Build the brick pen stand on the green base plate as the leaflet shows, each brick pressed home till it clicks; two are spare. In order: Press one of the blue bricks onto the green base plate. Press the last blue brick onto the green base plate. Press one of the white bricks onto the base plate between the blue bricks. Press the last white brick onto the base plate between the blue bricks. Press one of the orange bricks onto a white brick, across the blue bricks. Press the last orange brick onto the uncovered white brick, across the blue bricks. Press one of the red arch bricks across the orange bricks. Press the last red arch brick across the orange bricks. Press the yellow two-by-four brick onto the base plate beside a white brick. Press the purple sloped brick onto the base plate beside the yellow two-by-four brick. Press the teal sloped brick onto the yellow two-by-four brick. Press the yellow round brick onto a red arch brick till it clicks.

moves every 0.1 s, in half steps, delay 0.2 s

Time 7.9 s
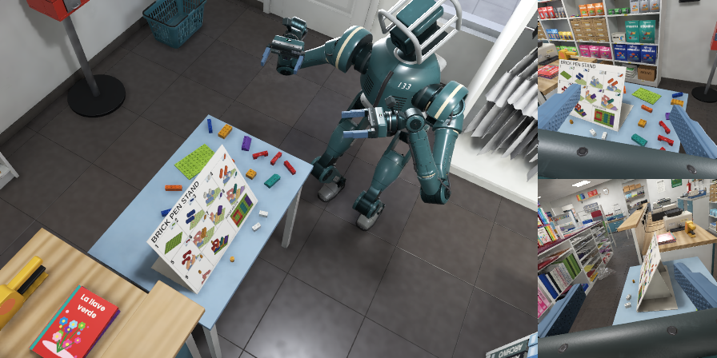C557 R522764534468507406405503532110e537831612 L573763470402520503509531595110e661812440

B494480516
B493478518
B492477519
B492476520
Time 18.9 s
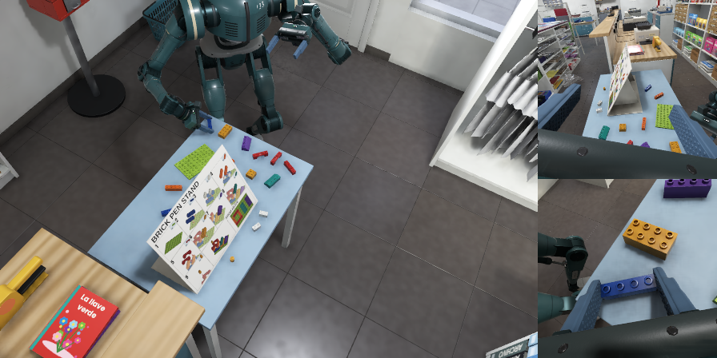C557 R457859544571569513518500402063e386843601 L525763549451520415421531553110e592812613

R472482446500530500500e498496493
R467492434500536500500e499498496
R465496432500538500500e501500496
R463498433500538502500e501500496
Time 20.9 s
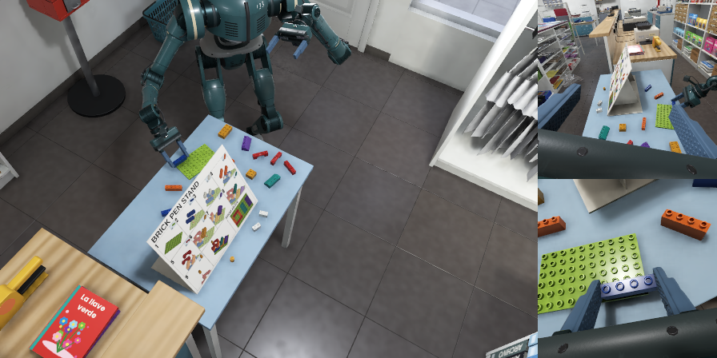C557 R430856494551569449429500429063e391843592 L525763549451520415421531553110e592812613

R504494499
R511490498
R520492495
R524500494
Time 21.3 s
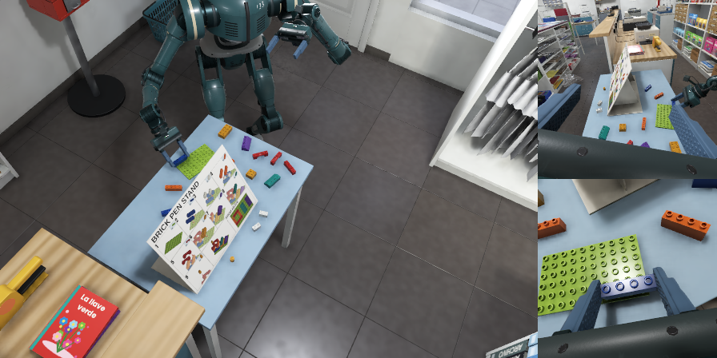C557 R431855494551569449429500430063e391843592 L525763549451520415421531553110e592812613

R517504496
hold
hold
R500502500
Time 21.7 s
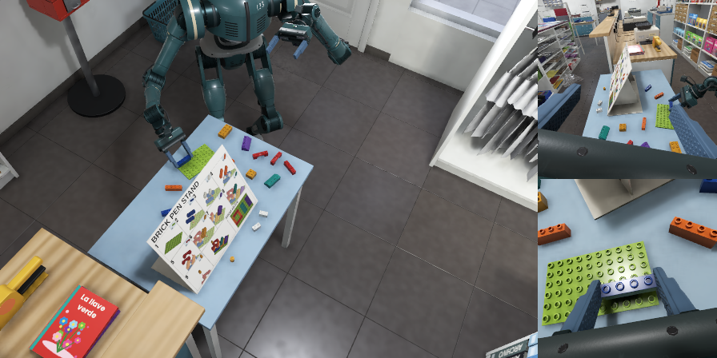C557 R435855493551569449429500430063e392843590 L525763549451520415421531553110e592812613

R500506500
R500508500
R500508500
R500510500
R502516499501500502500
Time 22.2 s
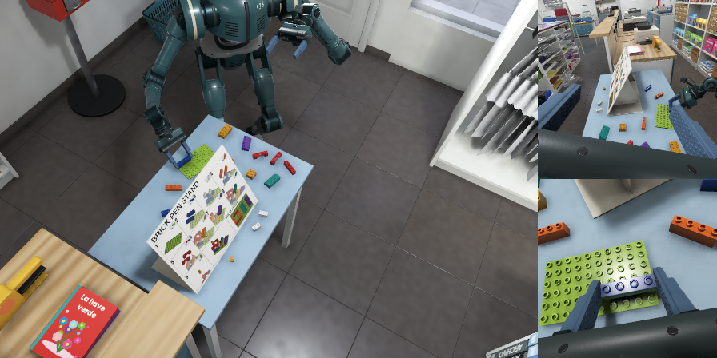C557 R435856493551569448429500430063e392843591 L525763549451520415421531553110e592812613

R502520499
R503524497503498503500
hold
R502520499
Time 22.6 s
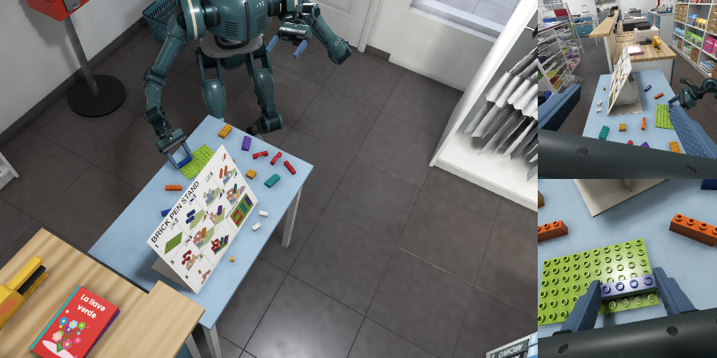C557 R435857493550569448429499430063e393843591 L525763549451520415421531553110e592812613

R502516500
R500512502502500500500
R500506502
R499502504500500500500
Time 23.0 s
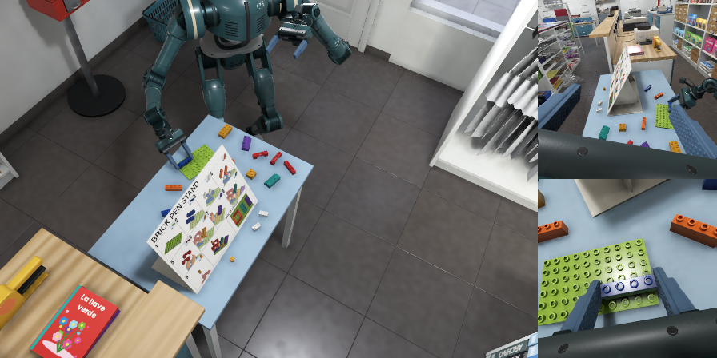C557 R435857493551569449429500429063e393843590 L525763549451520415421531553110e592812613

R499500504
hold
hold
R500500500500500500510
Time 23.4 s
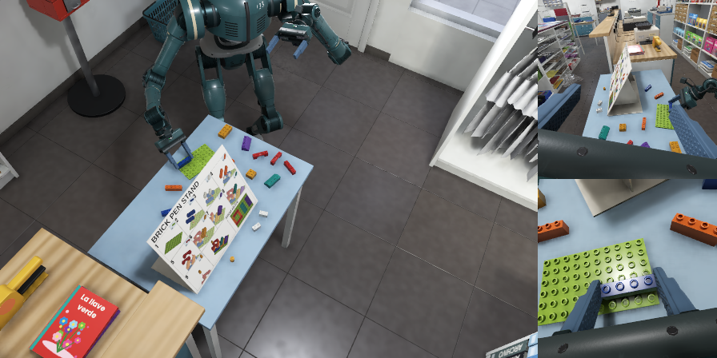C557 R435857493551569449429500429063e392843591 L525763549451520415421531553110e592812613

hold
hold
hold
R498496500
R496478499
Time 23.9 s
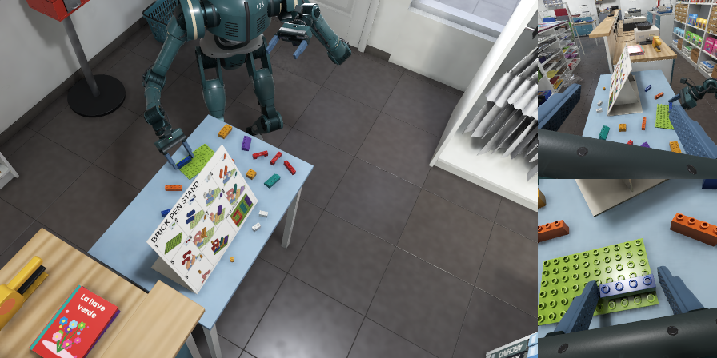C557 R435857493551569449429500429073e392843591 L525763549451520415421531553110e592812613

R488456499500502500500e493490488
R458446502500506500500e483486496
R427448505500510500500e470480505
R408454506500514500500e462478511
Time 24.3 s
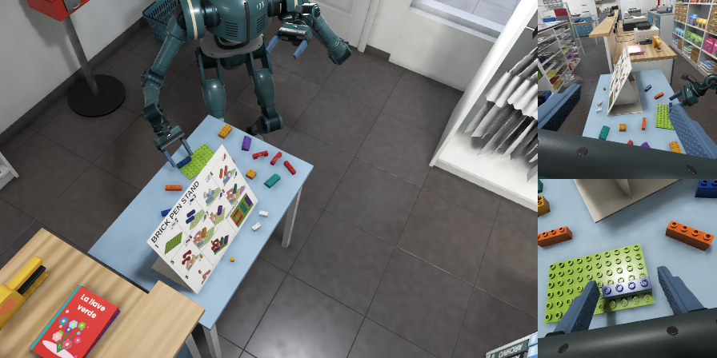C557 R433851493550569448428500430073e391842590 L525763549451520415421531553110e592812613

R404458506500514500500e464478512
R406462506502514500500e469478511
R410464505502514500500e471478509
R431472506500510500500
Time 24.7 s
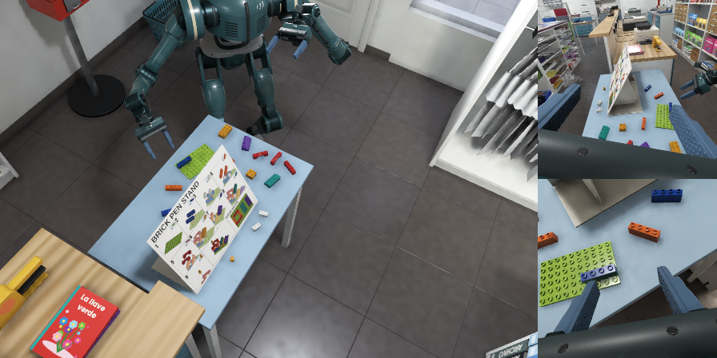C557 R414841494545569444422500437073e384838592 L525763549451520415421531553110e592812613

R454482503500506500500
R477492501
hold
hold
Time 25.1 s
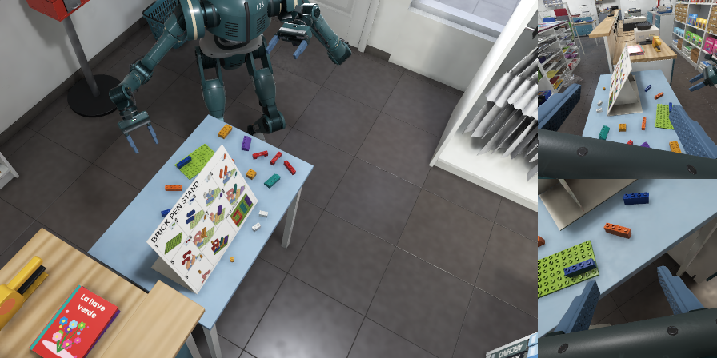C557 R400836495542569441418500443073e380834593 L525763549451520415421531553110e592812613

B501501500
B506505503
B516512509
B528521516
B537527520
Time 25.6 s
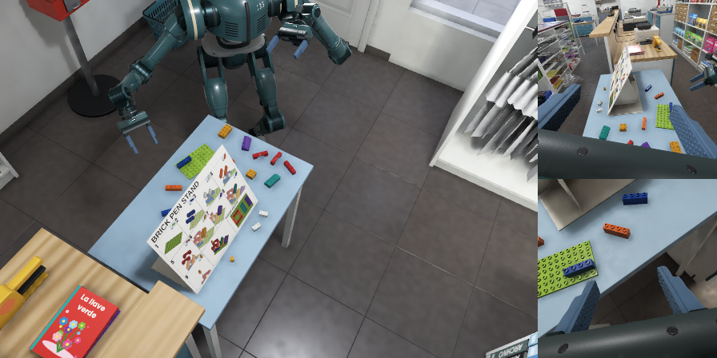C557 R401836494542569441418500442073e380834593 L526763548451520415421531553110e593812612

B542531522
B542531522
B538529520
B529522516
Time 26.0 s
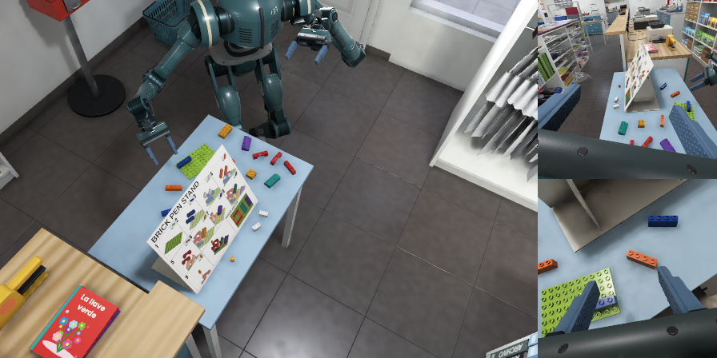C557 R425836480545569443421500438073e398834578 L546763541456520413418531549110e610812609

B519514511
hold
hold
hold
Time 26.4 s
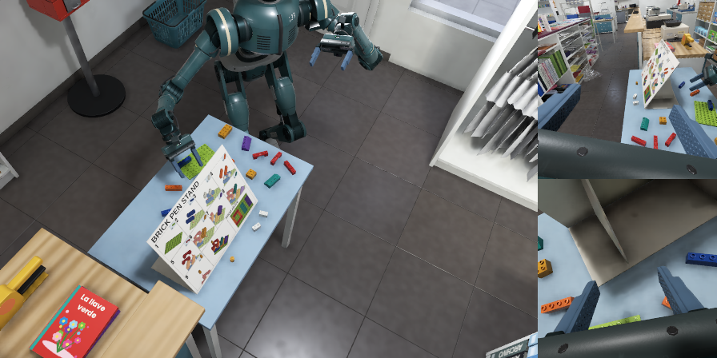C557 R448836469547570446425500434073e416834565 L566763535460520411416530545110e626812606

hold
hold
hold
R499502498
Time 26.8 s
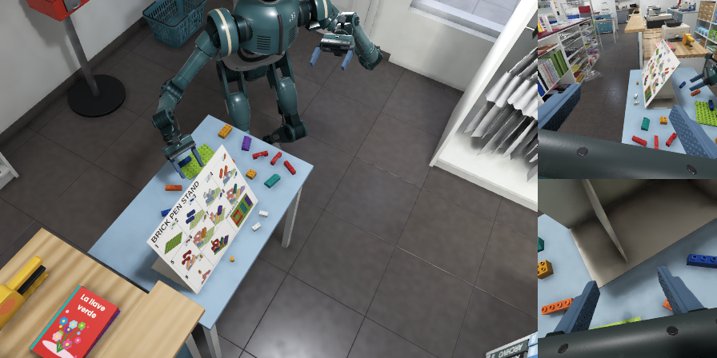C557 R447836469547569446425500434073e416834565 L566763536460520411416531544110e626812607

R488508483500506500500
R476514463498512500507
R462524444498520500500
R453530429497524497510
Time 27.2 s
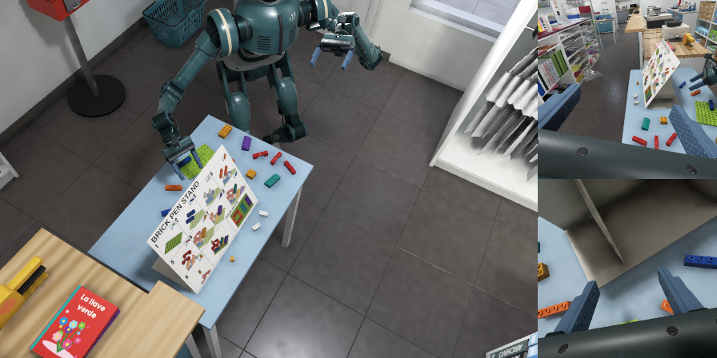C557 R446837466546569444423500436073e416834564 L566763536460520411416531544110e626812607

R449532422496526499500
R447532421496526499504e524488459
R447530421496526499500e529486456
R453530429496526499500
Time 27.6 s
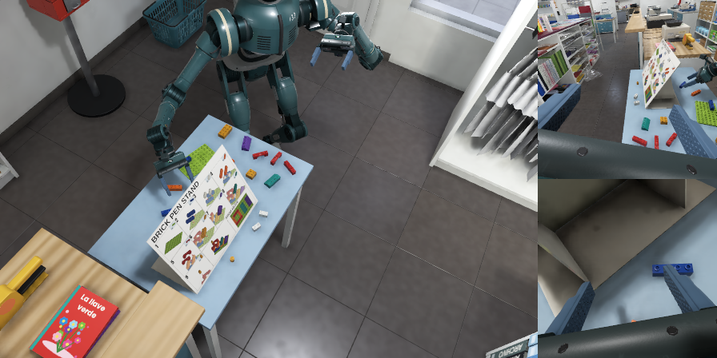C557 R436843451537567436413500450090e419832558 L566763536460520411416531544110e626812606

R464522446498520500500
R477514466498512500500
R488506483498506501500
hold
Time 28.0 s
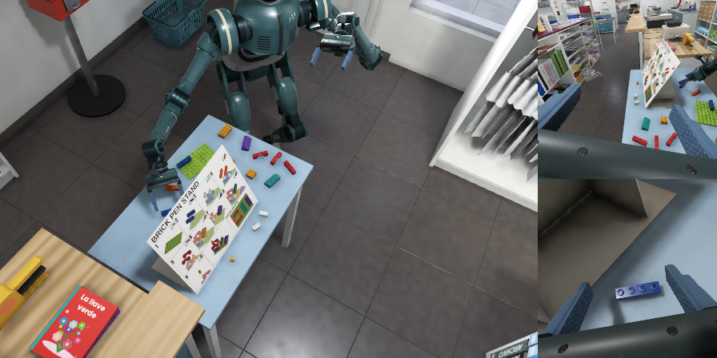C557 R428849438528566430407501464090e424828549 L566763536460520411416531544110e626812606

hold
hold
R501518504500500500491
R501534506500500500488
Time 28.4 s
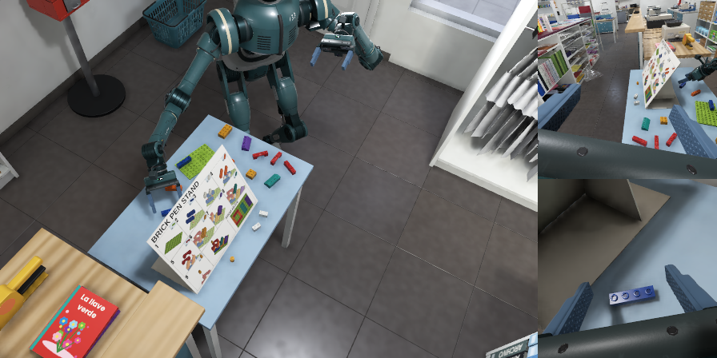C557 R427849436526565429406500466090e425827548 L566763536460520411416531544110e626812606

R501538506
R500530502
R500522500
R500516500
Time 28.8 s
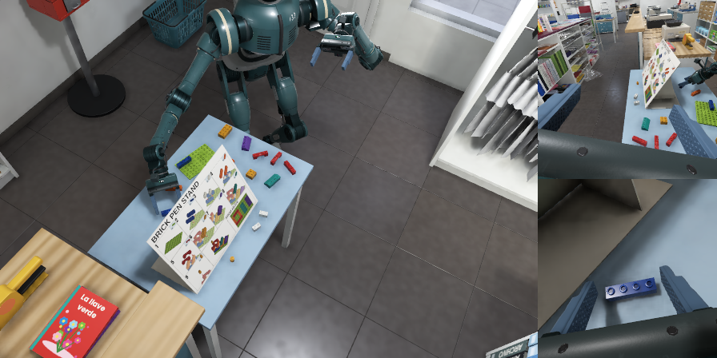C557 R427855437526566429406500465078e426829550 L566763536460520411416531544110e626812606

hold
hold
R500500500
R500500500500500500476
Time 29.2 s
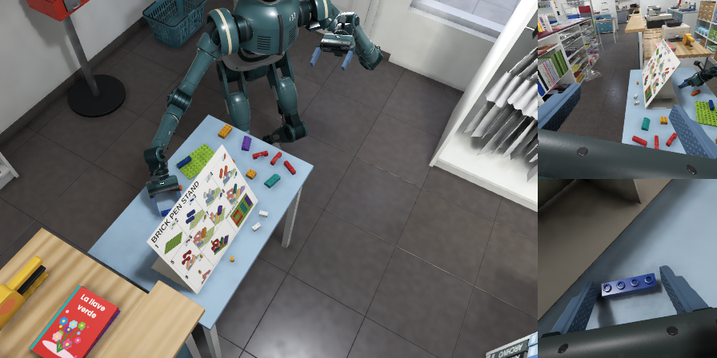C557 R427858437526565429406500465078e426830550 L566763536460520411416531544110e626812606

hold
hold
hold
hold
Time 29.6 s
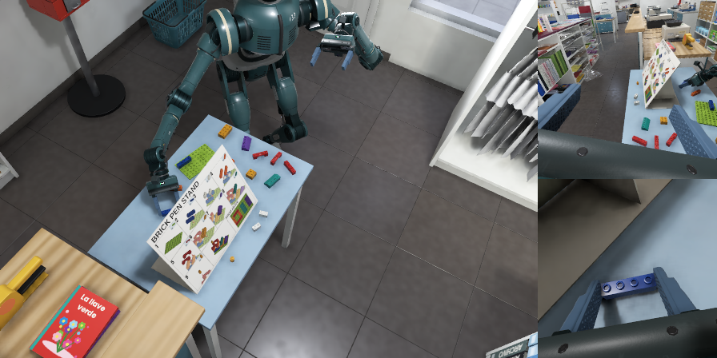C557 R427858437526565429406500465063e426830550 L566763536460520411416531544110e626812606

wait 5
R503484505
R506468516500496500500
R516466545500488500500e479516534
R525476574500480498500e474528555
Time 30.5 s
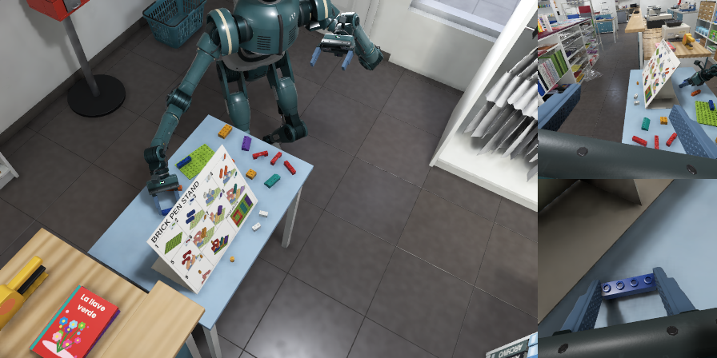C557 R427856438526565429406500465062e426830550 L566763536460520411416531544110e626812606

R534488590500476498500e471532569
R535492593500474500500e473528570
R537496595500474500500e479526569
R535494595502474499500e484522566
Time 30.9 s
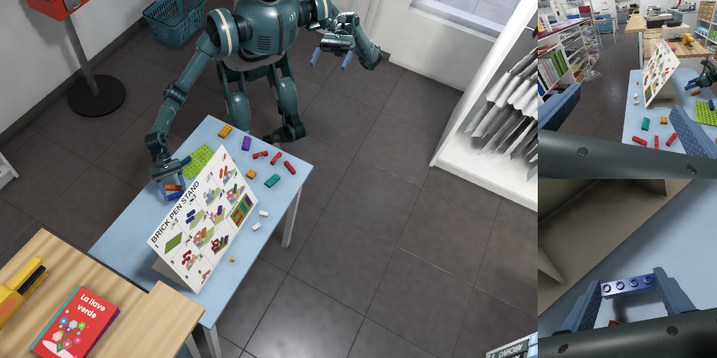C557 R433851454536565433412500453063e420835561 L566763536460520411416531544110e626812606

R535494595502474499500
R535496593500474498500
R530502581500478498500
R522508561500484498500
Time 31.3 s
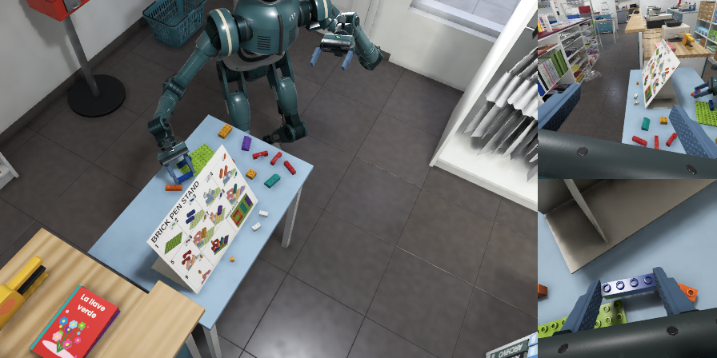C557 R439850471545566440420500440062e416840575 L566763536460520411416531544110e626812606

R514514534500490500500
R505518514
hold
R500506500
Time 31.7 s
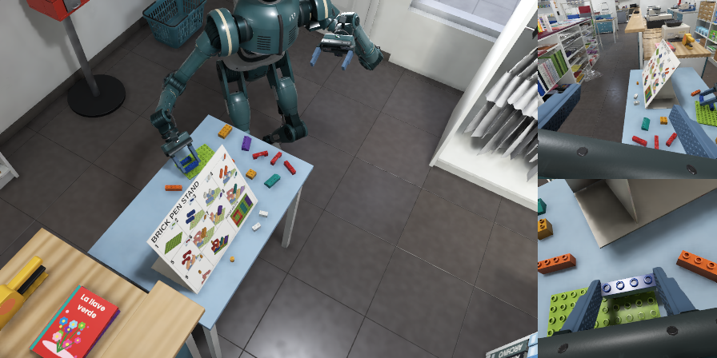C557 R443852485553565446428500430062e415842585 L566763536460520411416531544110e626812606

hold
hold
R500506500
R500514500
R500514500
